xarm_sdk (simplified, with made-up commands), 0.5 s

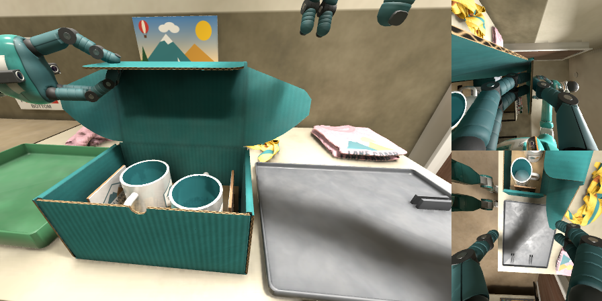R 425 -90 317, 2 13 -99, 98 17 4, 93, tips 0 -56 146, 12 55 147, -12 55 146. L 486 221 263, 40 -92 3, -8 0 100, 0, tips 0 13 146, 12 -3 144, -12 -2 143. Base. Head 6 29. Camera 198 9 279, 87 9 -48, 10 -100 0
right.set_servo_cartesian([425.5, -90.3, 317.5, 177.7, -7.1, 100.2])
right.set_gripper_position(630)
right.move_thumb(0.0, -56.0, 145.5)
right.move_index(11.5, 54.5, 147.0)
right.move_middle(-11.5, 54.6, 146.4)
left.set_servo_cartesian([485.5, 220.9, 263.4, 88.0, -4.0, 23.5])
left.set_gripper_position(0)
left.move_thumb(0.0, 12.8, 145.7)
left.move_index(11.5, -2.7, 143.6)
left.move_middle(-11.5, -1.6, 143.2)
base.move(0.0, 0.0, 0.0)
head.move(5.6, 28.5)

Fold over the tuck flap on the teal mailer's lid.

right.set_servo_cartesian([512.0, -102.6, 340.0, 167.3, -29.5, 110.8])
right.set_gripper_position(633)
right.move_thumb(0.0, -56.5, 145.4)
right.move_index(11.5, 54.3, 146.9)
right.move_middle(-11.5, 54.2, 146.4)
left.set_servo_cartesian([475.9, 222.1, 248.9, 83.2, -15.0, 24.6])
left.set_gripper_position(2)
left.move_thumb(0.0, -10.0, 133.9)
left.move_index(11.5, -2.9, 143.2)
left.move_middle(-11.5, 9.4, 137.2)
base.move(0.0, 0.1, 0.0)
